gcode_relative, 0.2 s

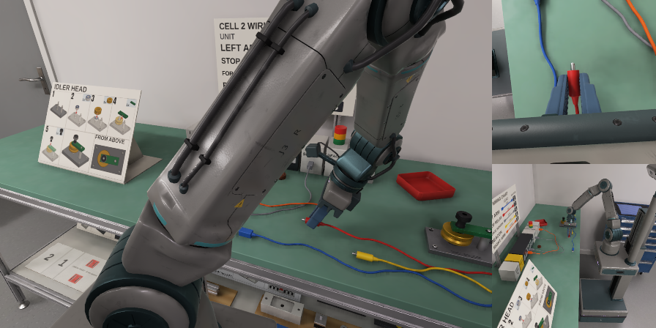R 411 -155 54, 2 42 -91, 100 -7 -1, 14. Base. Camera -127 -187 468, 84 30 -46, 32 -95 -2

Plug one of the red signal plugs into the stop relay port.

G91 G1 X12.5 Y35.3 Z13.3 A-0.1 B0.0 C-6.0 S0.5
